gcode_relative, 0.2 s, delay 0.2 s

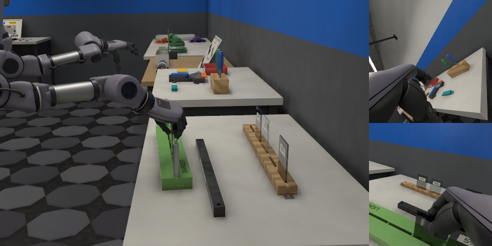R 433 -311 115, 34 33 -88, 89 -42 18, 3, tips 15 35 124, 21 53 126, 5 52 124, -11 51 122, -29 53 109. L 599 334 226, 55 25 -80, -80 -11 -59, 96, tips 15 12 123, 26 -105 124, 5 -106 125, -16 -106 122, -40 -102 103. Base. Camera -157 -1314 472, 51 81 -28, 84 -54 -2

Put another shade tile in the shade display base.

T1 G91 G1 X-0.1 Y0.1 Z12.2 A0.0 B0.0 C0.0 S24.8
T1 M100 (thumb) 0.0 -3.1 0.6
T1 M100 (index) 0.2 4.2 0.0
T1 M100 (middle) 0.0 5.5 1.4
T1 M100 (ring) -0.7 6.2 0.3
T1 M100 (little) -0.6 3.4 0.5
